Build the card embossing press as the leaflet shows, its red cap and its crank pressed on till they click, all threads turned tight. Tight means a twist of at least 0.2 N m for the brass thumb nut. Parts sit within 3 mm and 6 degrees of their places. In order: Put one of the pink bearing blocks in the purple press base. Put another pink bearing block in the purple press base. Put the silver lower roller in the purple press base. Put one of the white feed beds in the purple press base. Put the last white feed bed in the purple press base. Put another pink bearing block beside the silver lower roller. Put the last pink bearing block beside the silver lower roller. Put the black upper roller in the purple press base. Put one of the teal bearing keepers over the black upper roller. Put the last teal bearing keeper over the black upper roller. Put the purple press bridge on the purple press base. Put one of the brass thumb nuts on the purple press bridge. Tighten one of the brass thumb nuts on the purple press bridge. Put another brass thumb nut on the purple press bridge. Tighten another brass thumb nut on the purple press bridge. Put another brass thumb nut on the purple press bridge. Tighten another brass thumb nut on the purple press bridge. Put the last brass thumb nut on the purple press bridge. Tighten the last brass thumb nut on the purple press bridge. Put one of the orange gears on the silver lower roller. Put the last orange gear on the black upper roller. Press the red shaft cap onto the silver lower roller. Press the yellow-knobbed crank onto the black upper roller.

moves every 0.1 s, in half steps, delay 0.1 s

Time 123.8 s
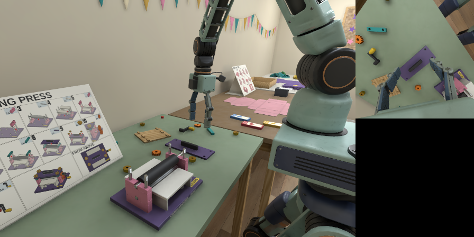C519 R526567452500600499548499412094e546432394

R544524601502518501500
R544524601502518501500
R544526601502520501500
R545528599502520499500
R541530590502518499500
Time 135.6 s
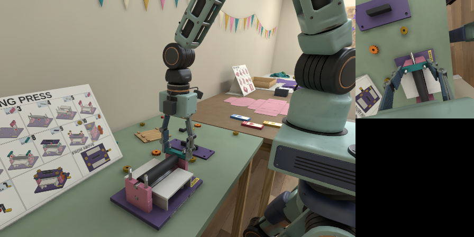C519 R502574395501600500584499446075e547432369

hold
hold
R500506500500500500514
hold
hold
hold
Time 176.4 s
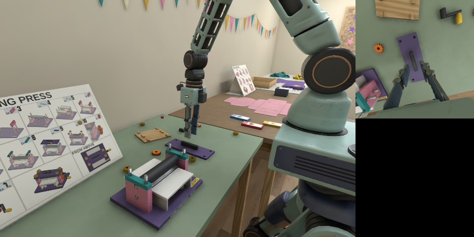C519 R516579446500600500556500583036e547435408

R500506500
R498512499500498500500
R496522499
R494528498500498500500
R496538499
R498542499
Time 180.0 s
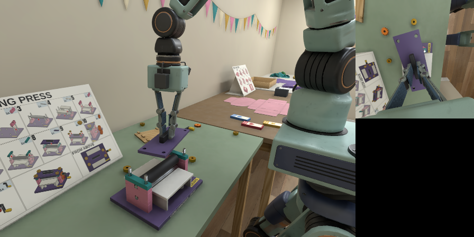C519 R494555387500600498593499464013e558427370

R488514459500526500500
R491512474500516500500
R497506489500508500500
hold
hold
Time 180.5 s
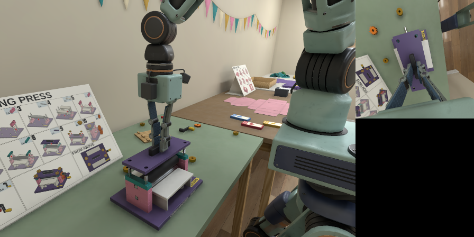C519 R491559377500600500584500445013e555429363

hold
hold
R500498500
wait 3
R499500502
R498504501
R498506501
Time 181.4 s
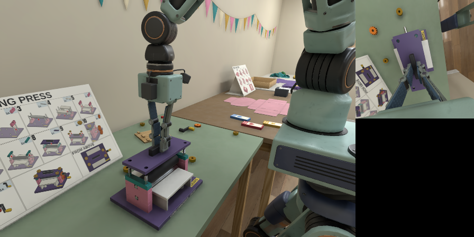C519 R491559377500600500584500446013e554429363

R498510501
R499516502
R500516500
R502510501
R501504504
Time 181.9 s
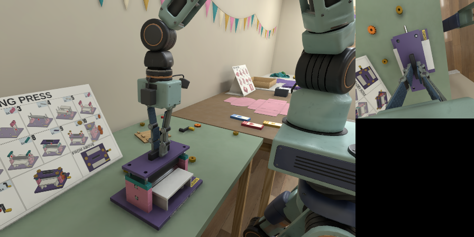C519 R490563378500600500584500446013e552431362

R498500506
hold
R498498506
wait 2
R500506500
R501512498
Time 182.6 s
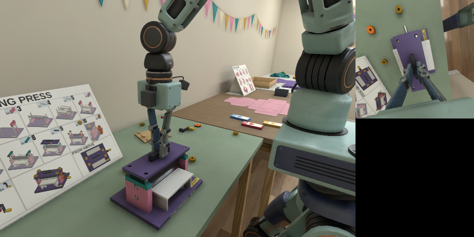C519 R490564378501600500584499446013e551431362

R501512496
R501510496
R501510498
R501514498
R501518498
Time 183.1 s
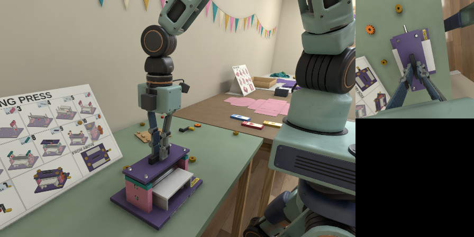C519 R490565378500600500584500446013e550432362

R501522498
hold
hold
hold
R501502498
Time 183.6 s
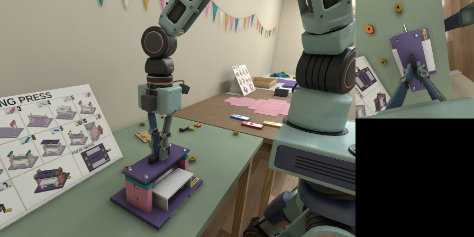C519 R490566378500600500584500446013e549432362

R501490498
R501486496
R502490494
R502496494
hold
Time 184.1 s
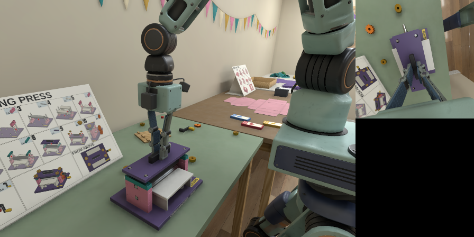C519 R491565377500600500584500446013e551432362

hold
R500500500
R499502504
R499506504
R499508502
R500510500
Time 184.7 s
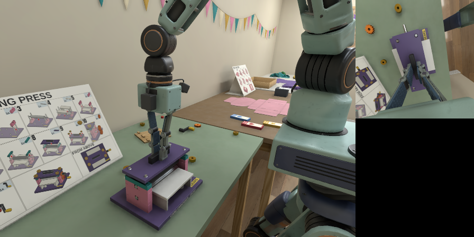C519 R490566377500600500584500446013e550432362

R500508500
R499506502
R499506502
R500504500
hold
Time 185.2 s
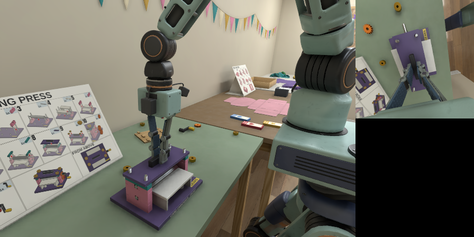C519 R490568378500600500584500446013e548433362

hold
R500504500500500500514
hold
hold
hold
hold
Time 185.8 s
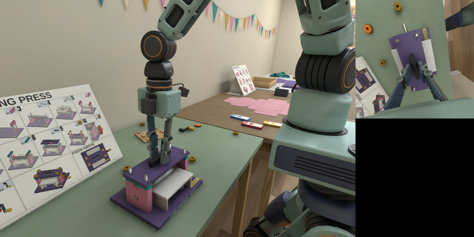C519 R490568378500600500584500446027e548433362

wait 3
R502488501
R504474501500498500518
R510458514499490502500
R521454527500480500500
R533466543500470500500
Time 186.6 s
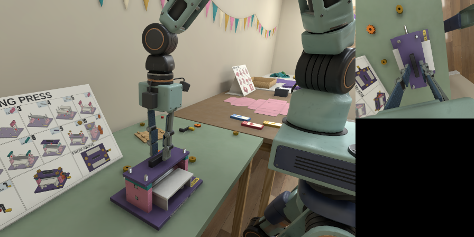C519 R491563379500600500586500448035e552431363

R543482557500464500500
R548492563500462500500
R548496563500462500500
R548498563502462499500
R548498563502462499500
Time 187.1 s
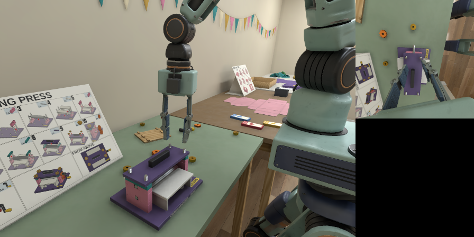C519 R503558393499600499598500478045e561424374

R548500563500460500500
R546502562500462500500
R547502565502462499500
R548502563502462499500
R550504563502460501500
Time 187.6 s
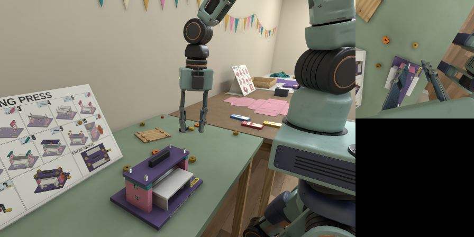C519 R517558411500600500598500517045e569421384

R548504563502460501500
R546504562502462499500
R546506562502462499500
R548506563501462498500
R547506565501460498500
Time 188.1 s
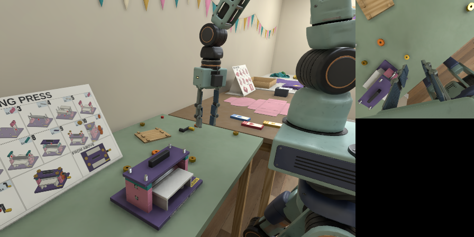C519 R529559426500600500588500548045e571421389

R545506564502460501500
R546506562502462501500
R548508563502462499500
R546510562502462499500
R546510562502460499500
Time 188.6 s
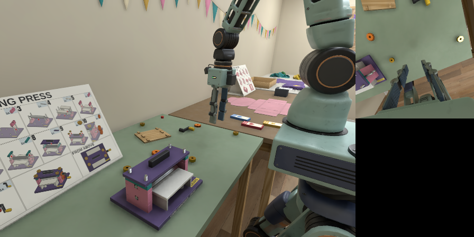C519 R542560443500600500565501576045e571422396

R545512564502460499500
R545516564502460499500e483514541
R543520563500462500500e484516545
R543522563500462500500
R544526562502460501500
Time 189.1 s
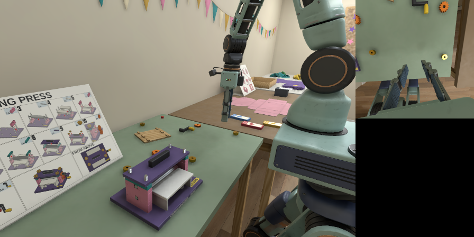C519 R554564460500600499534501594045e567425407

R543526559502462499500
R543528559502462499500
R542530561502460501500
R541532558502462501500
R540534554502464501500
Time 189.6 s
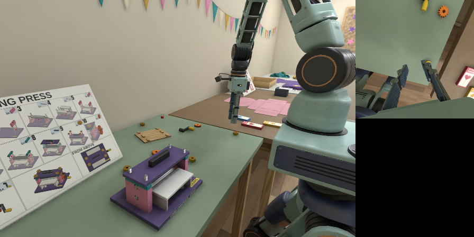C519 R566572476500600499498501600045e568431423

R534536546502466499500
R525528535502474499500
R514518521502484501500
R506508508
R501504502500498500500
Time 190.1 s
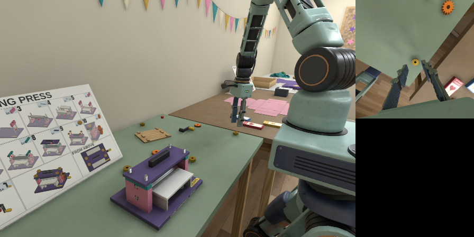C519 R574580487500600500472500596045e573438436

R500500500
hold
hold
R500500500
R500508500
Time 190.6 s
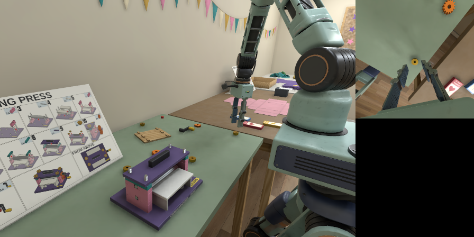C519 R574580487500600500471500596045e573438436

R500522500
R500536500
R500546500
R501544498
R501534498
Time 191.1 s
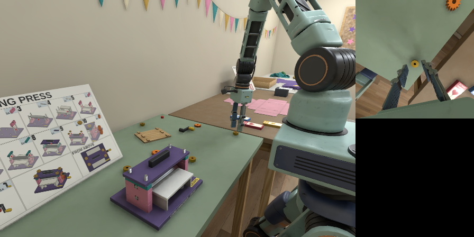C519 R574589487500600499471500596045e572443442

R500522500502500501460
R500512500502500501460
R500504500500500500460
R500500500500500500463
hold
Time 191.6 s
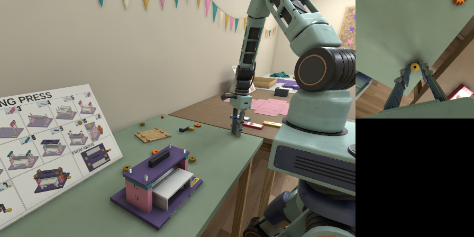C519 R574593487500600500471500596025e572445444

hold
hold
hold
R500488500
R499474498
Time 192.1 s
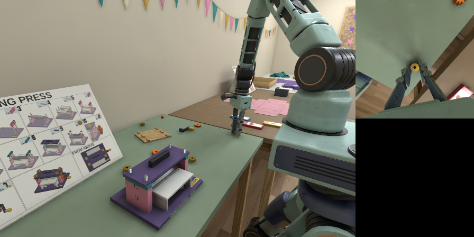C519 R574593487500600500471500596024e572445444

R493462489500492500500
R483456480500484500500
R471462466498474499500
R460470454498464499500e486472456
R457476449500462500500
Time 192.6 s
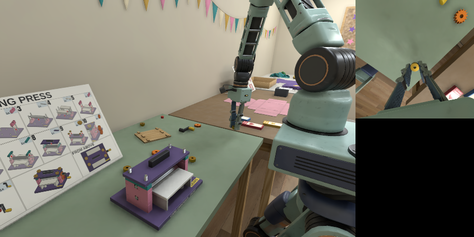C519 R569583481500600500457500590024e572438436

R456476447500462500500
R456476447500462500500
R456478447500462500500
R456480447500462500500
R456480447498462499500
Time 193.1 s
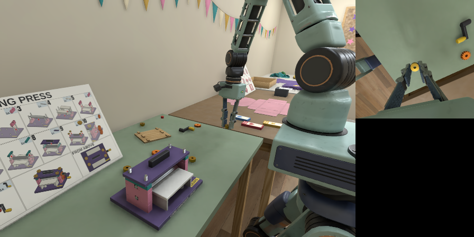C519 R557577467500600501428499569024e570431424

R456480447498462499500
R456480447498462499500
R456482447500462500500
R454482446499462502500
R454482444499462502500
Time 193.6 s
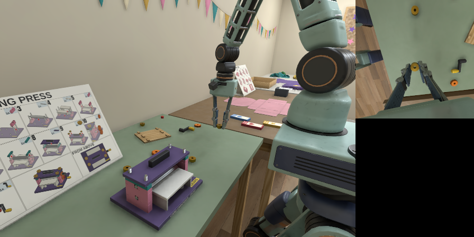C519 R545571453500600501408500539024e570427414

R456482447498462499500
R454480446498460499500
R454480446500460500500
R458480447500462500500
R458480447498464501500
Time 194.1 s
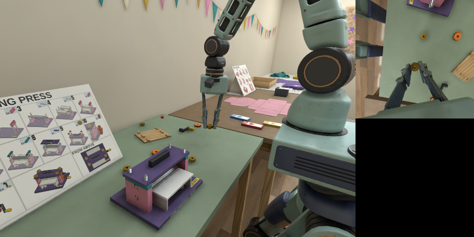C519 R532566437500600501400500500024e571424404

R454480446498462501500
R454480446500462500500
R454482446500462500500
R456482447499462502500
R456482447499462502500
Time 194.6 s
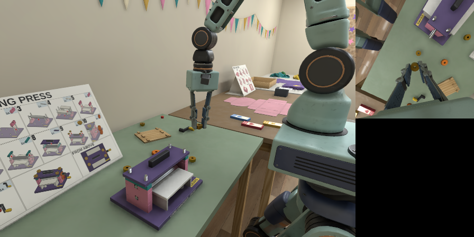C519 R520561424500600500405500468024e571423400

R454482444498462499500
R454484446498462499500
R454486446500462500500
R456486447499462502500
R456488447498462501500e480504490
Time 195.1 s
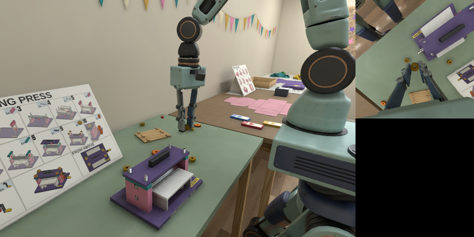C519 R508556410500600501423501437024e568423397

R459490450498466499500
R463494455500470500500
R473498471499478502500
R484502483499486502500
R492502491
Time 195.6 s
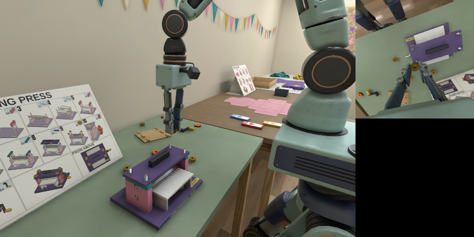C519 R498555399500600500443500418024e563424395

hold
hold
hold
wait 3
R498508501
R498516501
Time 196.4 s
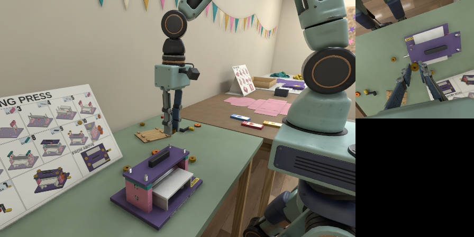C519 R498555398500600500444500417024e562424395

R495526503
R495530503
R495530503
R498528501
R500522500
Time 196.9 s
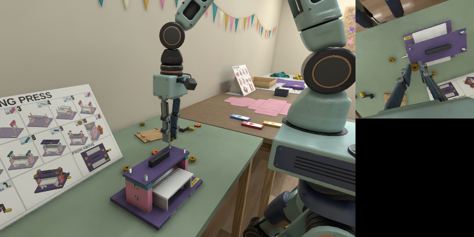C519 R497562399500600500444500417024e557427397

R500516500
R500508500
hold
hold
R500506500
R500512500
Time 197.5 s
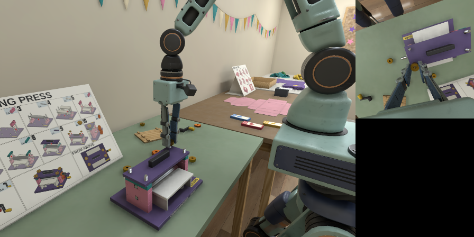C519 R497566399500600500444500417024e554429398

R500512500
R499512502
R499514502
hold
hold
R499514502498546499500
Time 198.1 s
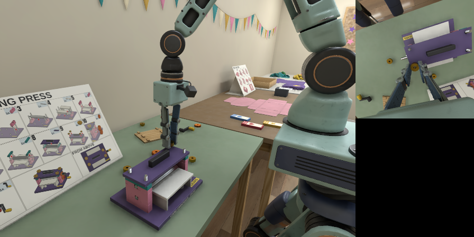C519 R497566398499600500444500417024e553429398

R499514502498592499500
R500512500498610499500
R500512500499612498500
R500512500499614498500
R500512500498614499500e487502469
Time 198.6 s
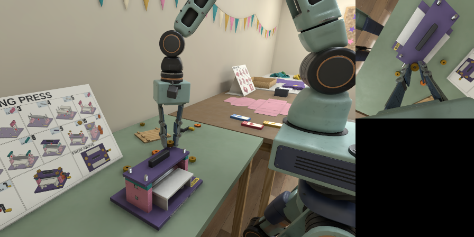C519 R497566398499600500403499476024e553428394

R500512500498614499500e487504467
R500512500499614498500
R500512500499614498500
R500510500499614498500
R500510500499612498500
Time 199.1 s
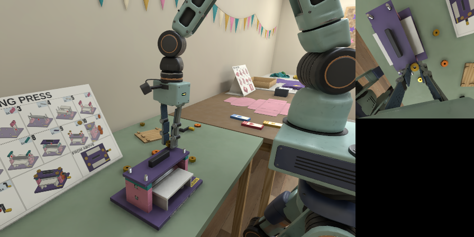C519 R497566399499600500431500572024e552428386

R501510498498614499500
R501510498498616499500
R501510498499612498500
R501510498497612497500e487510467
R501510498496614499500e487510467
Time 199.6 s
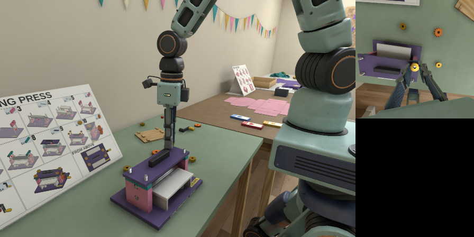C519 R497566399499600501526499596024e550429379

R501510498498614499500
R501510496498614499500
R501510496498612499500
R501508496497614497500
R501508496496614499500
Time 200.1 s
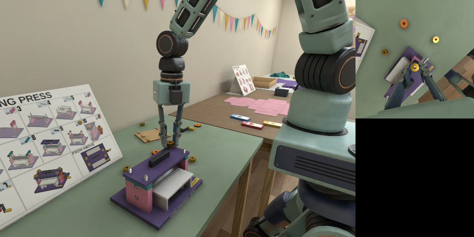C519 R497566399499600501596500527024e549431370

R501508496498614499500e486518458
R501508496499612498500e483522453
R499508496499614498500e484524455
R499508496499612498500e486524456
R499508496499614498500e484526455
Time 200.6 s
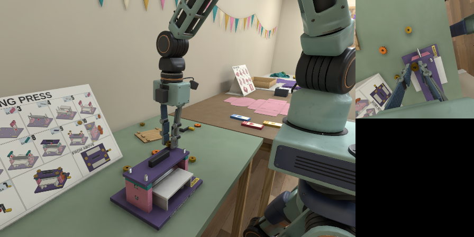C519 R497566399500600500571501430024e547435360

R499508496497614497500e484528455
R499508496496614499500e485532454
R499508496499614498500
R499508496499604498500
R499508496498568499500
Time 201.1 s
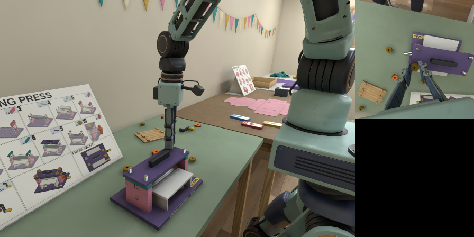C519 R497566399500600500476500403024e544442348

hold
hold
hold
R499508496498486499513
R499508496498466499500
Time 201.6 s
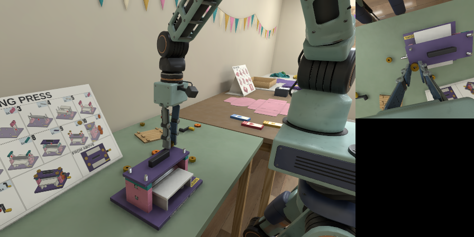C519 R497566399499600500449500414024e543444344

R499506498498432499500
R500498500499406502500
R502498501499392502500
R500498500501392502500
R498498499501388502500
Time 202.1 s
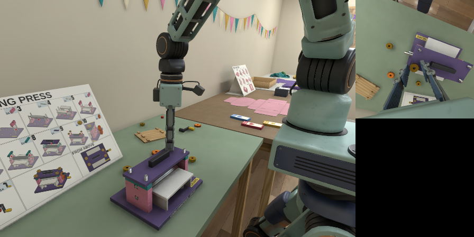C519 R497567398500600499513499401037e545439353

R500498500502390501500
R499500502500388500500e506484535
R500500500500390500500
R500500500499390502500
R500498500499390502500
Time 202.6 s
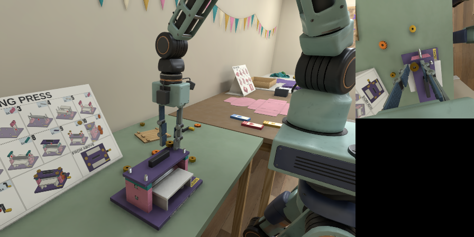C519 R497567398500600500592500460037e547434363

R501498502502390501500
R500500500502390501500
R500500500500392500500
R500500500499390502500
R500498500499390502500
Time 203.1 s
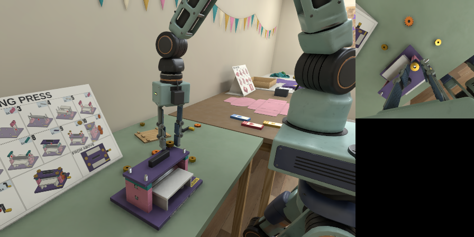C519 R497567398500600500581500558037e549430373

R500498500500390500500
R500500500502392501500e502496521
R500500500502392501500
R500498500500390500500
R499498502500390500500
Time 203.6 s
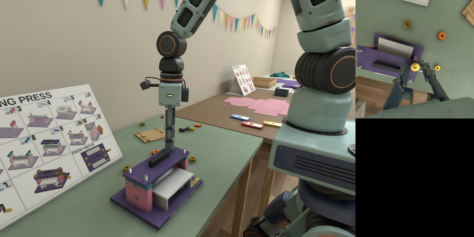C519 R497567398500600500482500598037e551429383

R499500502499390502500
R502500501499390502500
R502500501502390501500
R500500500502390501500e503500518
R500500500500390500500
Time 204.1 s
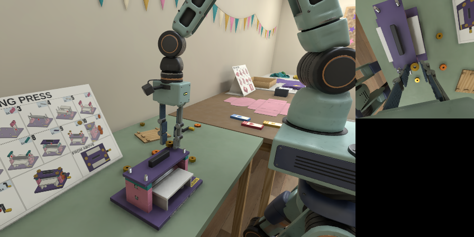C519 R497567399500600500410500544037e552428389

R500500500500398500463
R500500500500442500500
R500500500500494500500
R500500500500548500500
R500500500500586500500
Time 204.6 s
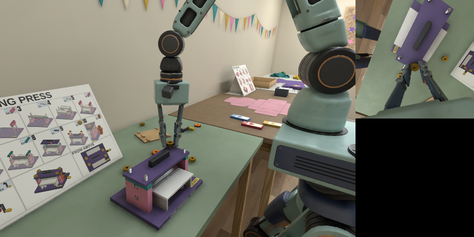C519 R497567398500600500402500481025e553428393

R500500500500602500500
R500500500500604500500
R500500500498604499500
R500500500498604499500e496502472
R500500500498604499500
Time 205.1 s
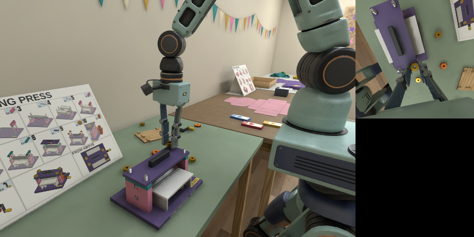C519 R497567399500600500431500572024e552428385

R500500500498604499500
R500500500498602499500
R500500500498604499500
R500500500498604499500
R500502500496604499500e492506472
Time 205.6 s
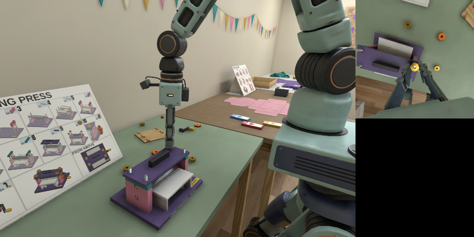C519 R497567399499600501511499599024e551429380

R500502500496604499500
R501502498498606499500
R501502498498604499500
R501502498498602499500
R501502498498602499500
